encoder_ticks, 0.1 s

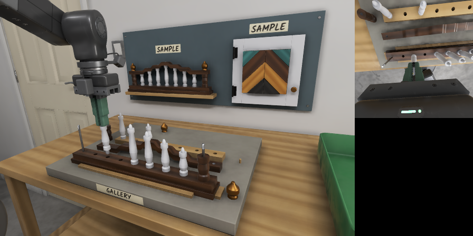R joints 5 9 101 0 70 18, 391 -96 164, 0 0 -100, -40 -92 0, 6. Torso joints 384. Camera -130 -328 327, 95 7 -30, 5 -100 -5
2107,2149,3198,2048,2844,2254,6,384

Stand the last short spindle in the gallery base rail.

2106,2148,3204,2048,2840,2255,0,384
